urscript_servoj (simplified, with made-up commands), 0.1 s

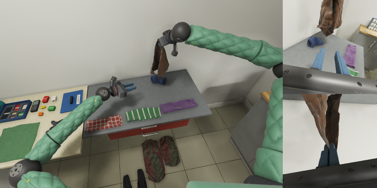R joints 117 44 -93 101 -105 67 -130, 889 -158 1176, 75 17 -64, -22 97 0, 2. L joints 85 51 -83 106 -45 27 -49, 819 61 955, 25 -93 -26, -97 -26 0, 27. Torso joints 461. Base. Camera 145 148 1645, 64 -13 -75, -28 -96 -7
right: servoj([2.0475, 0.7672, -1.6199, 1.7598, -1.8240, 1.1659, -2.2709])
right: rq_move(251)
left: servoj([1.4853, 0.8884, -1.4489, 1.8457, -0.7924, 0.4786, -0.8631])
left: rq_move(192)
set_torso([0.461])
set_base([0.000, 0.000, 0.0000])

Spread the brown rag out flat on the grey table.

right: servoj([2.0473, 0.7674, -1.6198, 1.7598, -1.8236, 1.1652, -2.2722])
right: rq_move(255)
set_base([0.000, 0.000, -0.0002])
